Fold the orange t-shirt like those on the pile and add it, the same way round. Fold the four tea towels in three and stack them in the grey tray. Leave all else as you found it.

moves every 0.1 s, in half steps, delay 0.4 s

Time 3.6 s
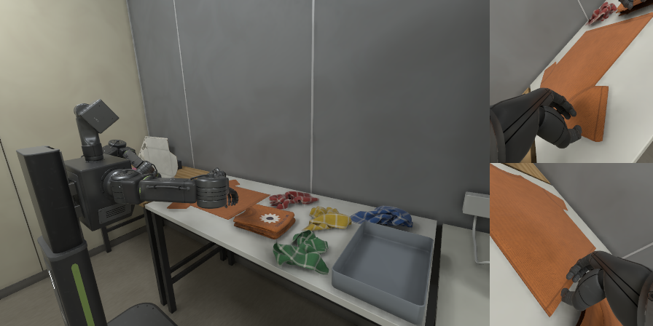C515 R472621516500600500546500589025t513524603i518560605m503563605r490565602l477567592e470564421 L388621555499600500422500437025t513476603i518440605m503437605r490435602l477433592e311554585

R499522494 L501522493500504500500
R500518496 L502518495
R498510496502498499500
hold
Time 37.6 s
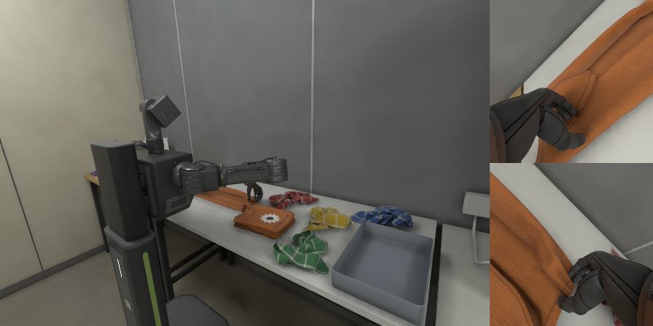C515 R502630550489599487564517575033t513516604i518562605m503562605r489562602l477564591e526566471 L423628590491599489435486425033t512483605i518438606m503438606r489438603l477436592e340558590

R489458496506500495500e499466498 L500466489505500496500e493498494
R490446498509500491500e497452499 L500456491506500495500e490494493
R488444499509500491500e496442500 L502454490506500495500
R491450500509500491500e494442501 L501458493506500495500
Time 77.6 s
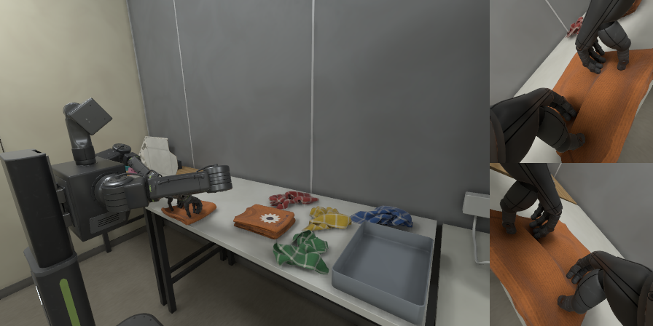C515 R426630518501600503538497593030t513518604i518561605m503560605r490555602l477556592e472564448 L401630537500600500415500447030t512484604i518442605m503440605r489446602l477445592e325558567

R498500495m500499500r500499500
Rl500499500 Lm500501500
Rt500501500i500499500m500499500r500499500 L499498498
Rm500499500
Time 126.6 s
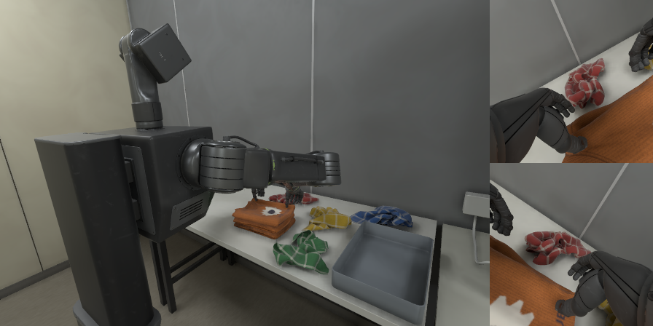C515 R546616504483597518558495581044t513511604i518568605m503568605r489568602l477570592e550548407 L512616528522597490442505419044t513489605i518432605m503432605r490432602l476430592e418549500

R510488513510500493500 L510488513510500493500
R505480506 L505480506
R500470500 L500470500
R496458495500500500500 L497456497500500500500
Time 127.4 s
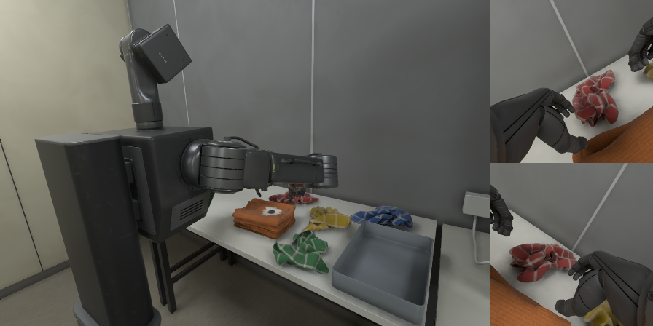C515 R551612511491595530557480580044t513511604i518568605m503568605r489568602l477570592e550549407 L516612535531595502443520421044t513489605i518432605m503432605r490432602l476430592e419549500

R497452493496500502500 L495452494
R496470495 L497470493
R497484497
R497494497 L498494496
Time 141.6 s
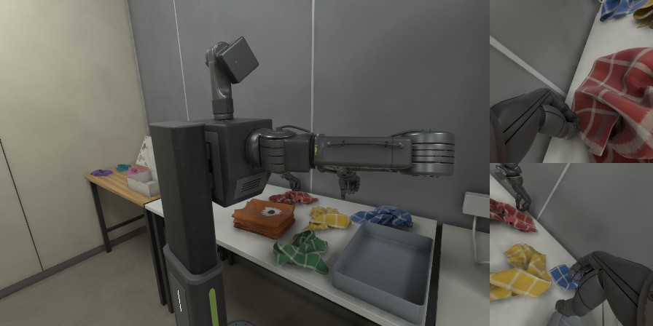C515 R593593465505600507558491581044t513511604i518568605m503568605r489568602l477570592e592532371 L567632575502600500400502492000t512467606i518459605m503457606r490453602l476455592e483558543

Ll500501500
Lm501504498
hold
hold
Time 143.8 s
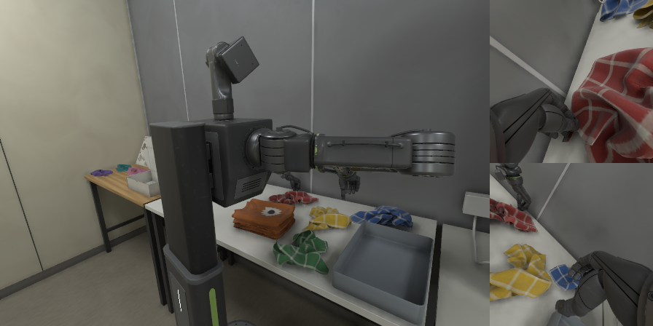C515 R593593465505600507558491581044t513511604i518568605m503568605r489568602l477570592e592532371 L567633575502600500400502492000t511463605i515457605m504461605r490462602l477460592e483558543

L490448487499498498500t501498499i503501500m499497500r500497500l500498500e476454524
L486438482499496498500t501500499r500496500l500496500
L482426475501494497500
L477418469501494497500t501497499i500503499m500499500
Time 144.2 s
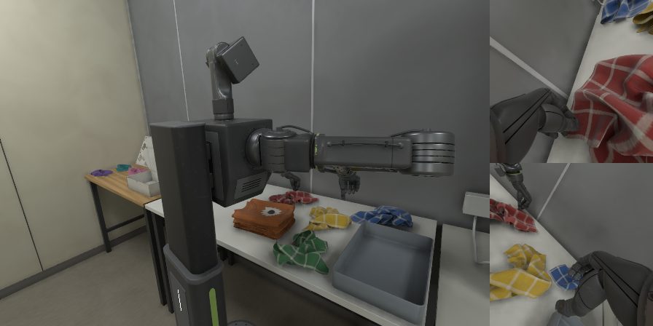C515 R593593466505600507558491581044t513511604i518568605m503568605r489568602l477570592e592532371 L566629574502600500400502492000t511463605i515457605m504461605r490462602l477460592e480555545

L477422469500494496500t501497499
L481432471498494496500t501496499
L487456482
L493476490i500503499
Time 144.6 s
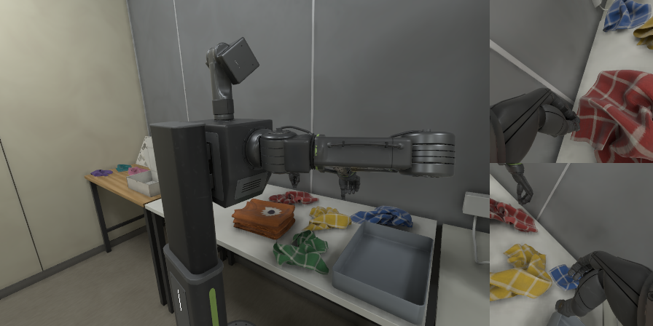C515 R593593466505600507558491581044t513511604i518568605m503568605r489568602l477570592e592532371 L565618572504600501401504490000t512465605i518457606m503459605r490458602l477457592e474544551

hold
hold
Li500502499
hold
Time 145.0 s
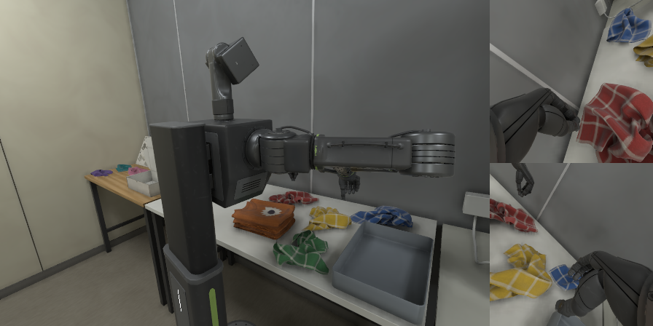C515 R593593465505600507558491581044t513511604i518568605m503568605r489568602l477570592e592532371 L562609568506600501401506487000t512464605i517457606m503459605r490458602l477456592e469538553

hold
Li500503499
hold
hold
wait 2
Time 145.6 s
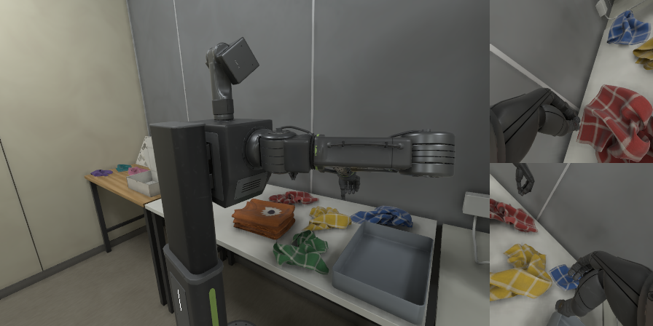C515 R593593466505600507558491581044t513511604i518568605m503568605r489568602l477570592e592532371 L562608567505600500401505487000t512463605i519456606m503459605r490458602l477456592e468537553

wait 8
Li500502499
Lt500498498
hold
Lt500497498i499503499m500501500
L497498499500498500500t500496499
L500502500500488500500t500503500i500496501m500494501r499494501l499494501
L502506504501474502500t500517502i502483502m499485502r500486501l498484501
L503512507501464502500t500526501i502474501m499477501r500478501l500477500
L504516509500458500500t500523500i499483499m501483499r501483500l501481499e522494495
L508518512500458500500i498489498m501486499l501489499e525504493
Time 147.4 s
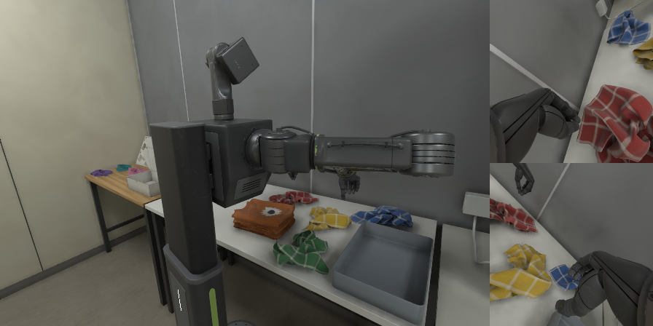C515 R593593466505600507558491581044t513511604i518568605m503568605r489568602l477570592e592532371 L562608567505600500401505486000t512464604i518457605m503459605r490458602l477456592e468537553

L508520514500458500500t500505499r500493499l501494499
L507524515500458500500m500495500
L507526515500456500500
L507530515500456500500
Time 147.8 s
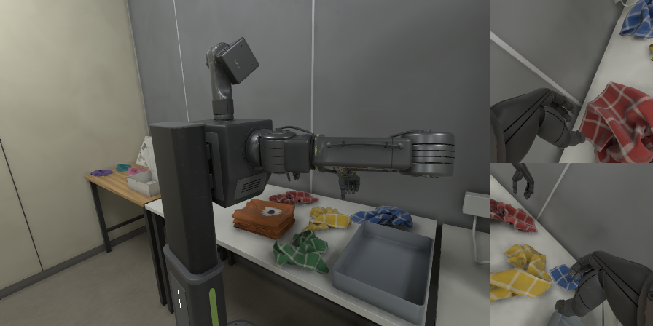C515 R593593466505600507558491581044t513511604i518568605m503568605r489568602l477570592e592532371 L562610569504600501405504470036t512485605i520435607m503439606r490438603l476435593e470536553

L508532514500458500500
L506538513501462502500
L506546513501468502500
L505550511501472502500
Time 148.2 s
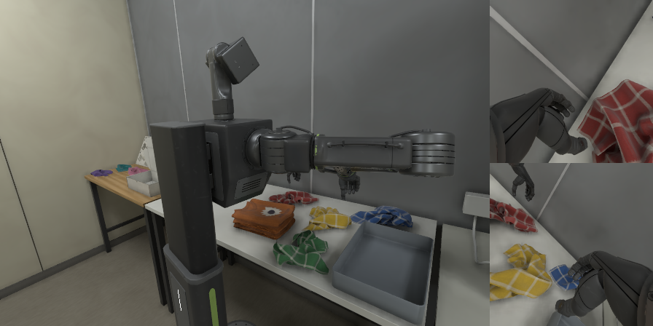C515 R593593466505600507558491581044t513511604i518568605m503568605r489568602l477570592e592532371 L564614571504600502414504449046t512490604i518431605m503432605r490431602l477429592e474539551

L504552509500476500500
L500548504e531528482
L499540503500490500500e523522483
L499534498
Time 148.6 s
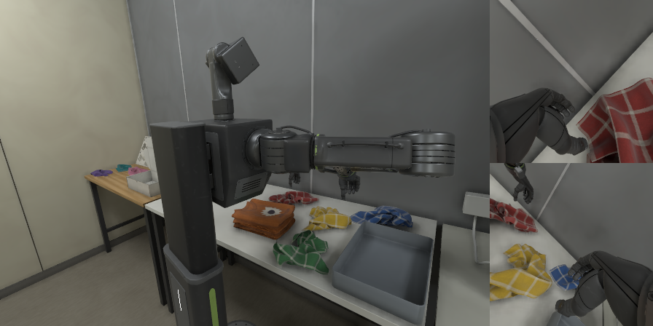C515 R593593465505600507558491581044t513511604i518568605m503568605r489568602l477570592e592532371 L565621574502600502429503430047t512490604i518431605m503431605r490431602l477429592e480545548

L497530499500498500500
L499524498
L497520499
hold
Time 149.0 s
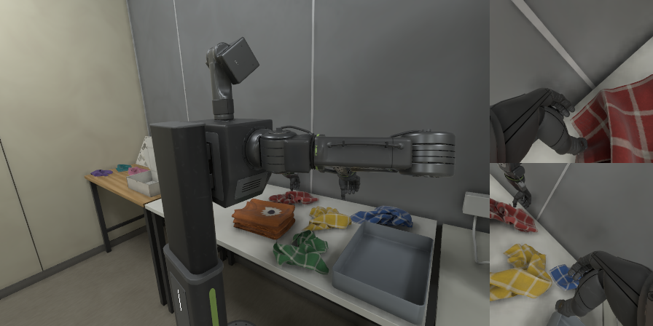C515 R593593466505600507558491581044t513511604i518568605m503568605r489568602l477570592e592532371 L566628575502600502435503424047t512490604i518431605m503431605r490431602l477429592e483549546

hold
L497502499
hold
Lt501499500
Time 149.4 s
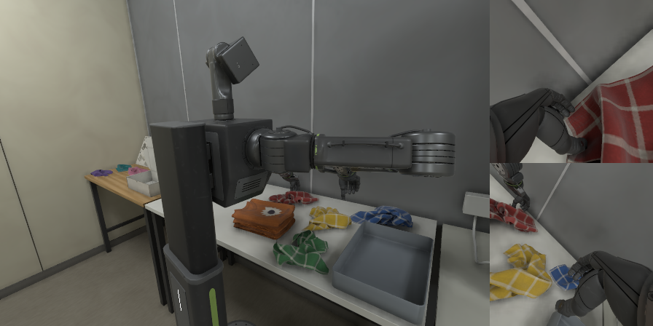C515 R593593465505600507558491581044t513511604i518568605m503568605r489568602l477570592e592532371 L566632575502600502435503424047t512490604i518431605m503431605r490431602l477429592e485551545

hold
Lt500494500i500505500m500505500r500505500l500505500
L497504499
Li500505500m500505500r500505500l500505500
Lt500495500i500505500m500505500r500505500l500505500
Li500505500m500505500r500505500l500505500
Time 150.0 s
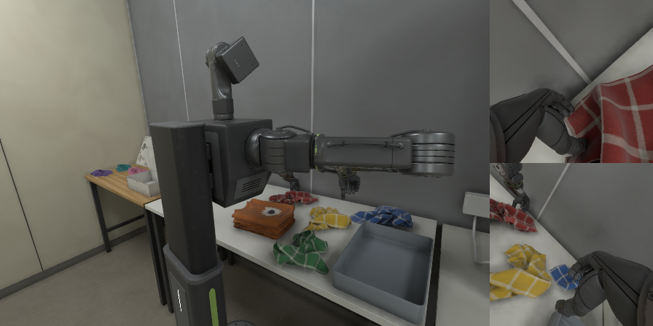C515 R593593465505600507558491581044t513511604i518568605m503568605r489568602l477570592e592532371 L566633575502600502435502424047t512490604i518431605m503431605r490431602l477429592e485552545

Lt501496500i500505500m500505500r500505500l500505500
Lt501496500i500505500m500505500r500505500l500505500
Lt501495500i500505500m500505500r500505500l500505500
Li500505500m500505500r500506500l500505500
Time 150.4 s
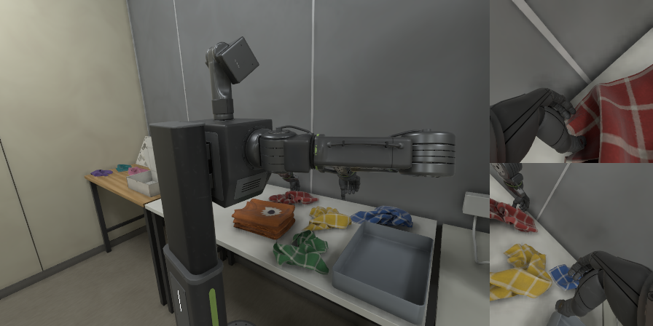C515 R593593465505600507558491581044t513511604i518568605m503568605r489568602l477570592e592532371 L566633575502600502435502424037t512487604i518437605m503437605r490437602l477435592e485552544

Lt500495500i500506500m500505500r500506500l500505500
Lt500495500i500506500m500505500r500506500l500505500
Lt500495500i500506500m500505500r500506500l500505500
Lt500495500i500506500m500505500r500506500l500505500
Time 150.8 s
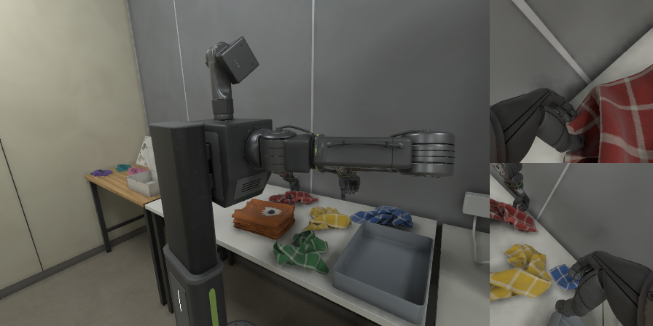C515 R593593465505600507558491581044t513511604i518568605m503568605r489568602l477570592e592532371 L566633575502600502435502424027t512484604i518444605m503444605r490444602l477443592e485552544

Lt501495500i500506500m500505500r500506500l500505500
Lt501494500i500506500m500505500r500506500l500505500
Lt501494500i500507499m500506500r500506500l501505500
Lt500494500i500507498m500506500r500506499l501506500
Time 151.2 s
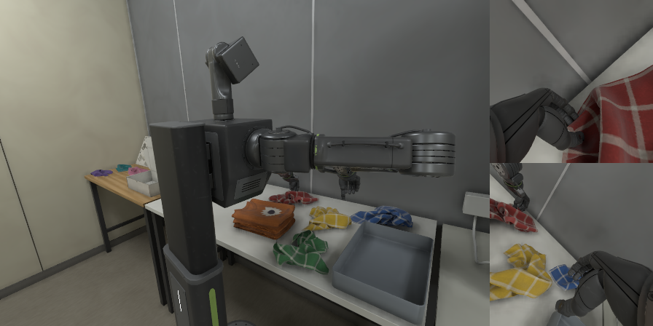C515 R593593465505600507558491581044t513511604i518568605m503568605r489568602l477570592e592532371 L566633575502600502435503424018t512480604i518450606m503450605r490451602l476448592e485552544

Lt500494500i499506498m500506500l500506500
Lt501493500m500505500
Lt501492499
Lt501490497i500504498m500503498
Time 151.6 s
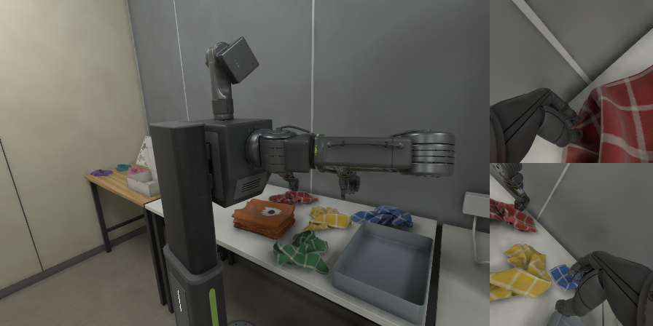C515 R593593465505600507558491581044t513511604i518568605m503568605r489568602l477570592e592532371 L566633575502600502435503424007t512475605i518456606m503456606r489458603l476454592e485552544

Lt503479492i499510495m501507496
Lt504469486i498516493m501509495
Lt505467484i497517492m501510494
hold
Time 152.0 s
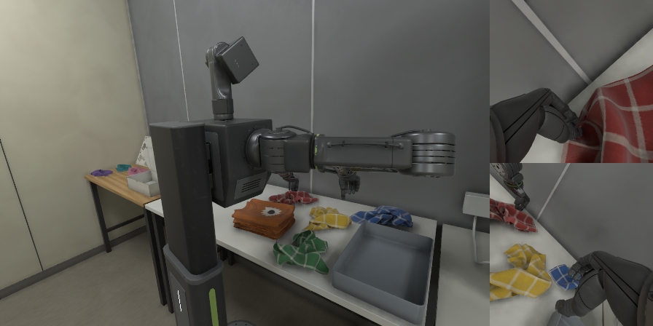C515 R593593465505600507558491581044t513511604i518568605m503568605r489568602l477570592e592532371 L566632575502600502435503424001t512473606i518459605m503460606r489462602l476460592e485552545

L496504495
L493504494
L492504492
L490504493
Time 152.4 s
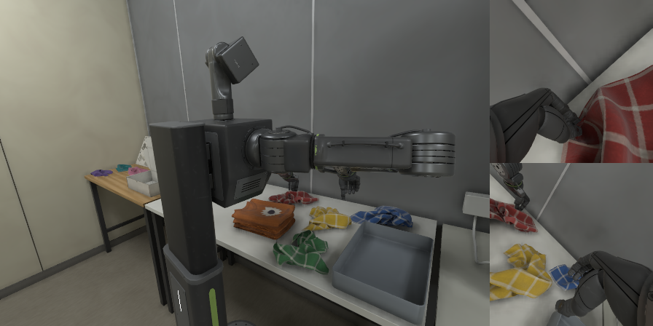C515 R593593465505600507558491581044t513511604i518568605m503568605r489568602l477570592e592532371 L566632575502600502435503424000t512472605i518461604m505460606r489462602l476460592e485552544

L490504493
L490504493
L492504492
L492504492
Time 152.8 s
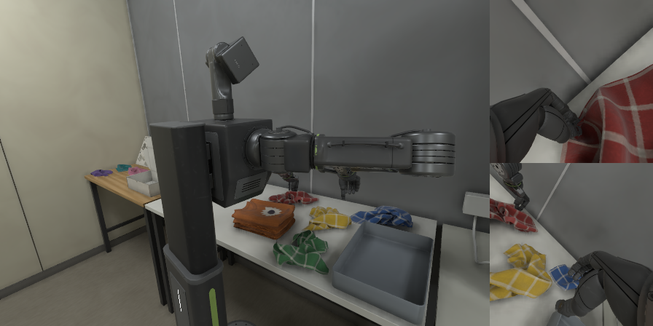C515 R593593465505600507558491581044t513511604i518568605m503568605r489568602l477570592e592532371 L566632574502600502435503424000t512472605i518460605m504459606r489462602l476460592e484552545

L492504492
L492504492
L492504492
L490504493
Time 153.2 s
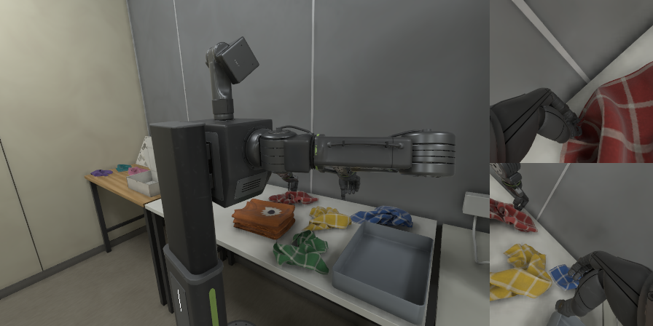C515 R593593465505600507558491581044t513511604i518568605m503568605r489568602l477570592e592532371 L565632574502600502435503424000t512472605i518460605m504459606r489462602l476460592e484552545

L490504493
hold
L493504494
hold
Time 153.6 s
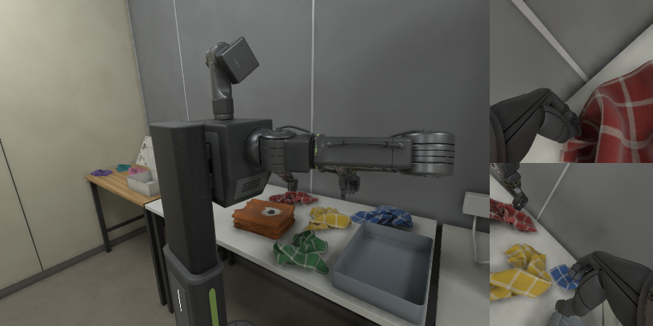C515 R593593465505600507558491581044t513511604i518568605m503568605r489568602l477570592e592532371 L564632573502600502435503424000t512472605i518460605m504459606r489462602l476460592e483551546

hold
hold
hold
hold
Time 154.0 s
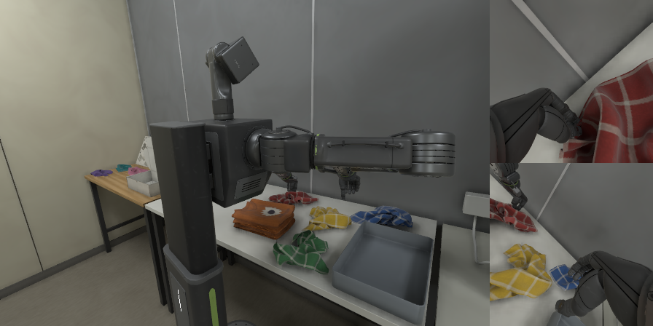C515 R593593465505600507558491581044t513511604i518568605m503568605r489568602l477570592e592532371 L564632572502600502435503424000t512472605i518460605m504459606r489462602l476460592e482551546

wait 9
L495494498
L494484496
L494470496m500511494
L493458494
L493452494e488470512
L492452492e488468512
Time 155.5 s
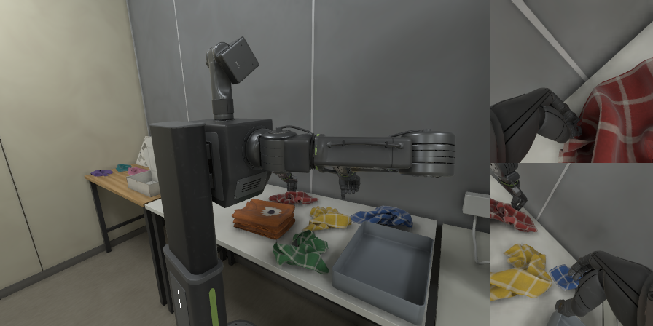C515 R593593465505600507558491581044t513511604i518568605m503568605r489568602l477570592e592532371 L563632572502600502435503424000t512472605i518460605m504459606r489462602l476460592e481551546

L495456494
L493464494
L496476495
hold
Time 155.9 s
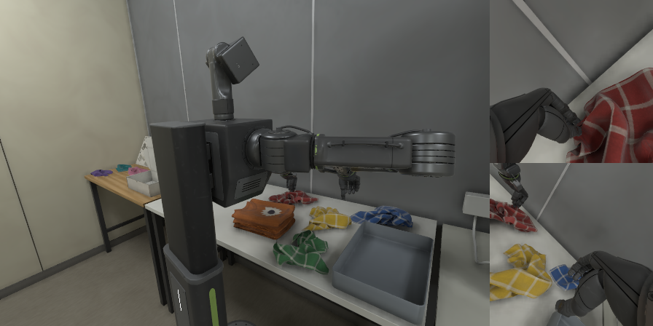C515 R593593465505600507558491581044t513511604i518568605m503568605r489568602l477570592e592532371 L563626571502600502435503424000t512472605i518460605m503460606r489462602l476460592e479548548

hold
hold
hold
R498494501508502508500t500494500i500505500m500506500r500506500l500505500 L497484497500502500500
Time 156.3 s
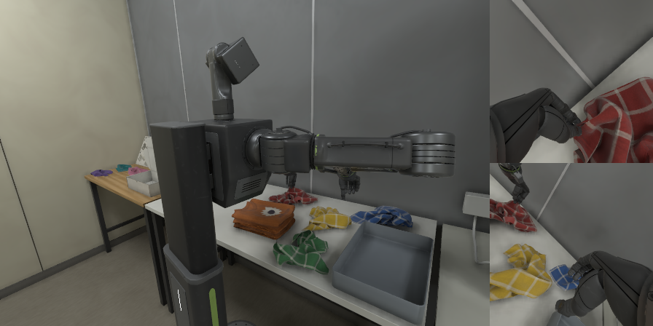C515 R593593465505600507558491581044t513511604i518568605m503568605r489568602l477570592e592532371 L562621570502600502435503424000t512472605i518460605m503460606r489462602l476460592e477544550

R499490503513504514500t500489500i500511500m500511500r500511500l500508499 L495468494499504498500
R499486503518506520500t500488500i500512500m500512500r500512500l500508498 L491452489
R500484504519508522500l500506498 L489442485499504498500
R501480506521508523500 L488430483499504498500
R501478506521508523500 L487422482499504498500e474460511
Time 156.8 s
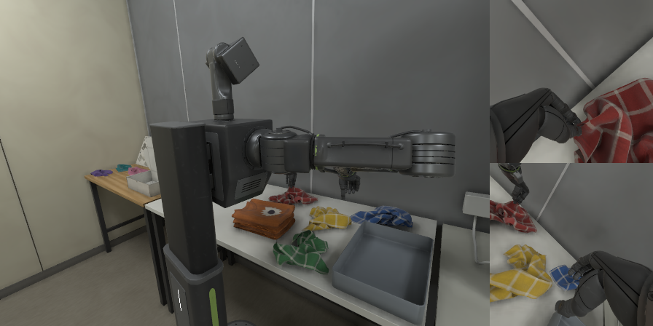C515 R593592466503600509559491580050t512508604i518570605m503571605r489571602l477574592e592532371 L562620570502600502435503424000t512472605i518460605m503460606r489462602l476460592e477544550

R500476509521508523500 L487416480499504498500e472454510
R498476510521508523500 L486412478497506499500e474452510
R498474510521508523500 L486406478
R498474510521506523500 L486404478497506499500
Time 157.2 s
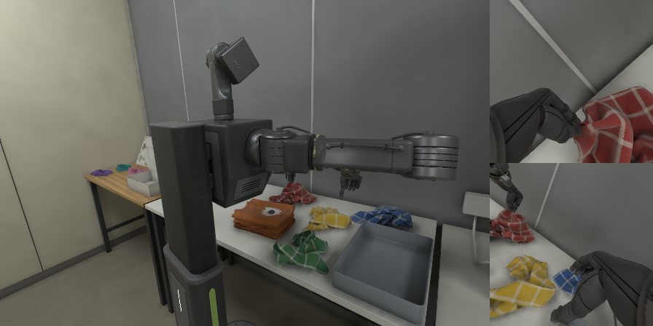C515 R593589467490597521564490576070t512498604i518580605m503581605r489581602l477581590e591532366 L560609568503600502433503426000t512472605i518460605m503460606r489462602l476460592e472538552

R499472512521506523500 L487402480
R499472512521508523500 L487404480499504498500
R497472512521508523500 L487406482499504498500
R497472512521508523500 L488410483499506498500e482456499
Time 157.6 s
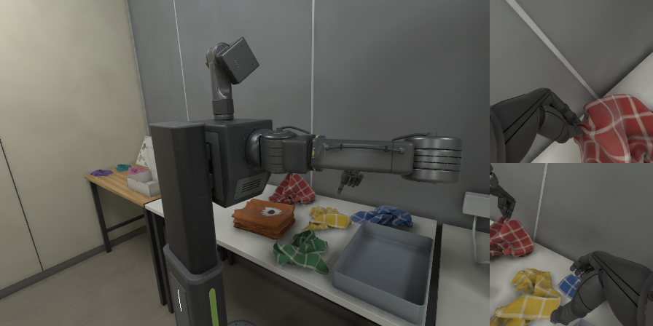C515 R592585469478592532568491573070t512498604i518580605m503581605r489581602l477581590e589533364 L559594564504600501431503427000t512472605i518460605m503460606r489462602l476460592e467530553

R498474514521508523500 L489412485e484458498
R498474514521508522500 L489412485499506498500
R495476513520506524500 L490410487497506499500
R495478513521506523500 L488406488497506499500
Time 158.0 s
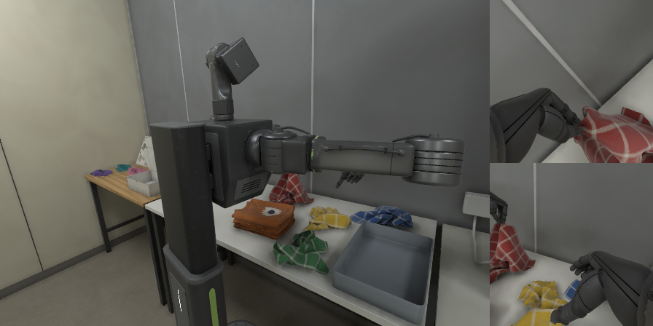C515 R592581472468584543572492569070t512498604i518580605m503581605r489581602l477581590e589533362 L557579561505600500430504429000t512472605i518460605m503460606r489462602l476460592e463524554

R493478514521506522500 L488404488497506499500
R493480514522508519500 L490402487498506496500
R491480515523508516500 L490400487e490464493
R490480517523508516500 L491400489498504496500e494462492
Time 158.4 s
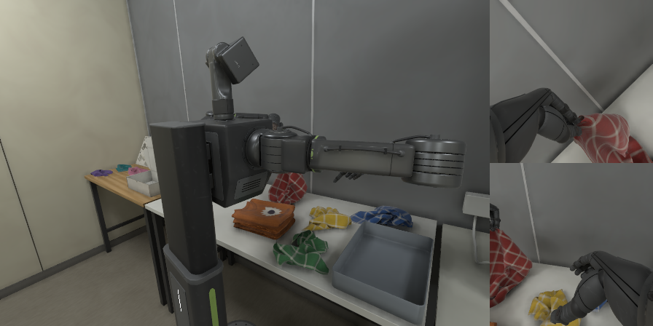C515 R591577475460574554576494565070t512498604i518580605m503581605r489581602l477581590e588533361 L555565559506600499427504431000t512472605i518460605m503460606r489462602l476460592e460519553

R488478518524508515500 L491396489498504496500e496460491
R487478521524508515500 L491396489497506497500e499454487
R486480522524508515500 L491398489497506499500e497448484
R484480523523508518500 L491398489499506498500e496440480
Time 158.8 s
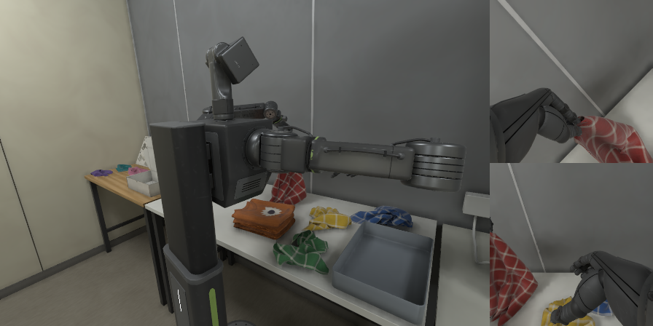C515 R590573478455563564579494561070t512498604i518580605m503581605r489581602l477581590e588535361 L554549557508600498426505433000t512472605i518460605m503460606r489462602l476460592e458513553

R484480523523508518500 L491400489499506498500e497440477
R485480524523508516500 L491402489498506496500e496440476
R485482524524508515500 L491406491e497440473
R486482524524510515500 L491408491498506496500e498438470
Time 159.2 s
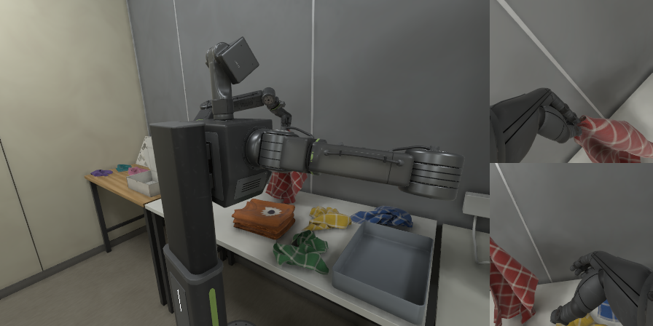C515 R589570481453551572582494557070t512498604i518580605m503581605r489581602l477581590e588539361 L553535556509600497424505435000t512472605i518460605m503460606r489462602l476460592e457508551

R486482522524510515500 L491412491e498444470
R487482519523510516500 L491416491498506496500e500448470
R485484520523508516500 L491422491e501456473
R487486519523508518500 L492428492498506496500e501460473
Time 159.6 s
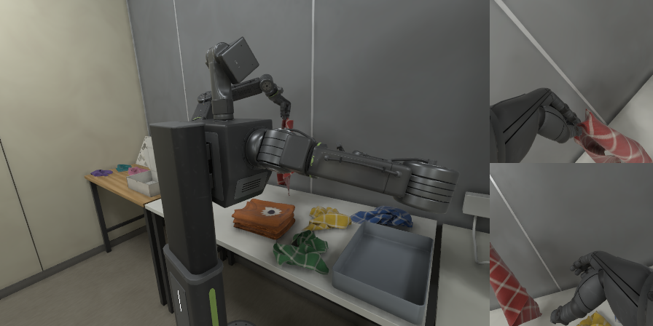C515 R586567485452537580585495553070t512498604i518580605m503581605r489581602l477581590e587546363 L552520555510599496422505438000t512472605i518460605m503460606r489462602l476460592e456498547

R488488516525508517500 L493436494e504464474
R489490514525508517500 L493442494498506496500e504472479
R490492511524508515500 L495450494498506496500
R491494509522508514500 L495460494
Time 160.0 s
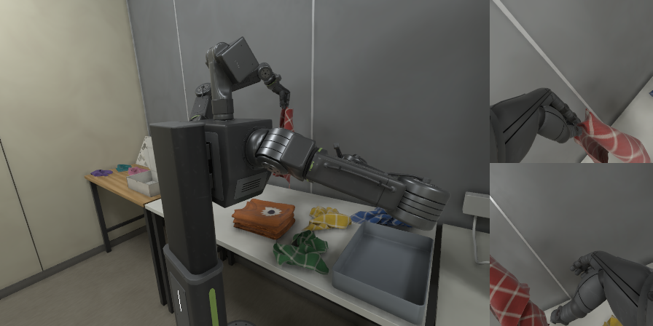C515 R584563489454521586588497548070t512498604i518580605m503581605r489581602l477581590e585558366 L551505553512599494420506440000t512472605i518460605m503460606r489462602l476460592e455488542

R494496507516506511500e475546513 L496474495499504498500
R497498503510504507500e486524508
R498498501 L497494499
hold
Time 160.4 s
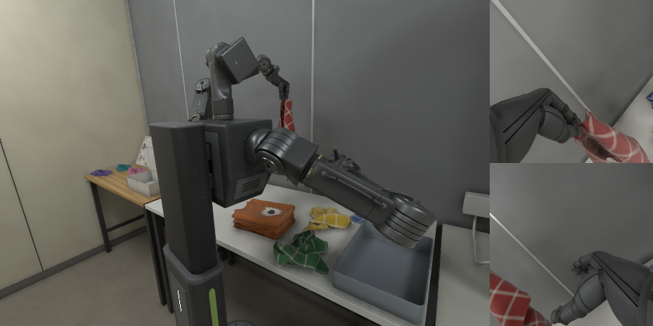C515 R583561492456507590590499544070t512498604i518580605m503581605r489581602l477581590e582567368 L551498552513599493419507442000t512472605i518460605m503460606r489462602l476460592e455484539

hold
hold
hold
hold
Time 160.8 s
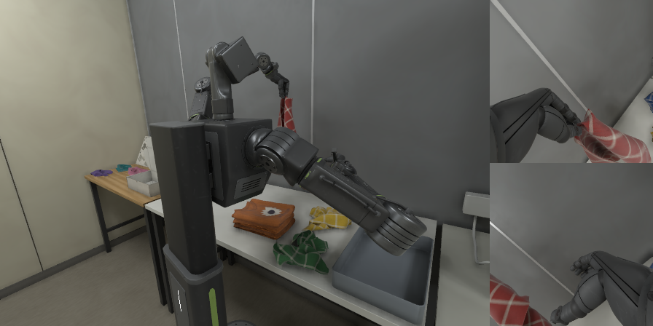C515 R583561492458500591591500542070t512498604i518580605m503581605r489581602l477581590e578572369 L551495552514599493418507443000t512472605i518460605m503460606r489462602l476460592e456483539

hold
hold
hold
hold
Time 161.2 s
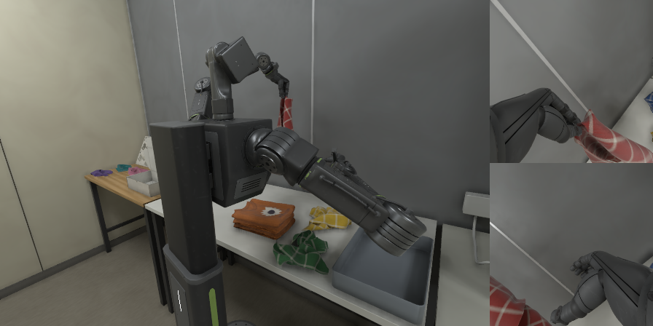C515 R582561492458500591591500542070t512498604i518580605m503581605r489581602l477581590e578572369 L551495552514599493418507443000t512472605i518460605m503460606r489462602l476460592e456483539

hold
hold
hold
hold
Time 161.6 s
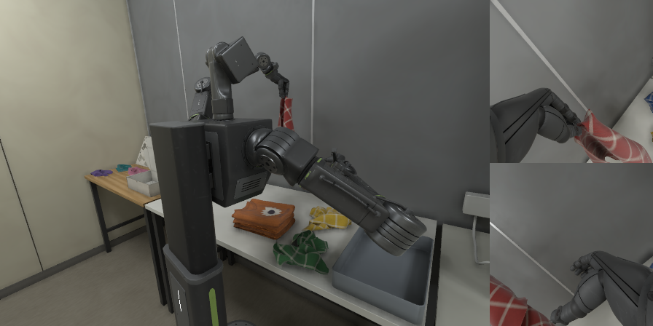C515 R582561492458500591591500542070t512498604i518580605m503581605r489581602l477581590e578572369 L551495552514599493418507443000t512472605i518460605m503460606r489462602l476460592e456483539

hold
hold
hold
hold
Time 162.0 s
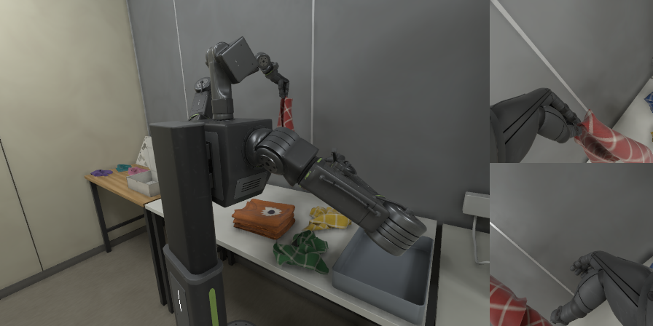C515 R582561492458500591591500542070t512498604i518580605m503581605r489581602l477581590e578572369 L551495552514599493418507443000t512472605i518460605m503460606r489462602l476460592e456483539

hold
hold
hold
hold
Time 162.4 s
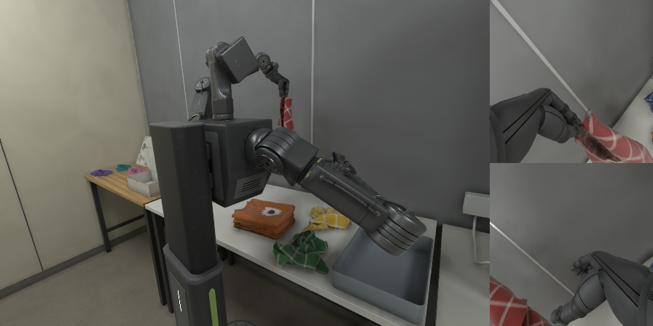C515 R582561492458500591591500542070t512498604i518580605m503581605r489581602l477581590e578572369 L551495552514599493418507443000t512472605i518460605m503460606r489462602l476460592e456483539

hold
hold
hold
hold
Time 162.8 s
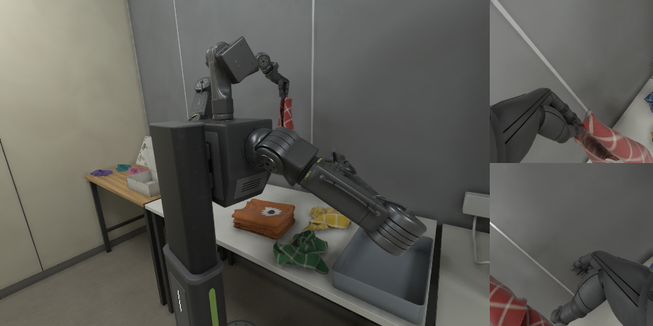C515 R582561492458500591591500542070t512498604i518580605m503581605r489581602l477581590e578572369 L551495552514599493418507443000t512472605i518460605m503460606r489462602l476460592e456483539

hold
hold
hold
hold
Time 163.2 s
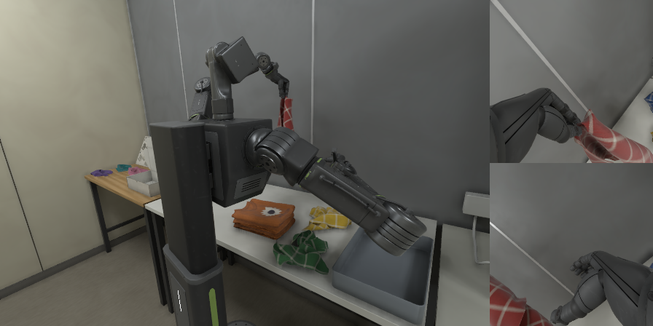C515 R582561492458500591591500542070t512498604i518580605m503581605r489581602l477581590e578572369 L551495552514599493418507443000t512472605i518460605m503460606r489462602l476460592e456483539

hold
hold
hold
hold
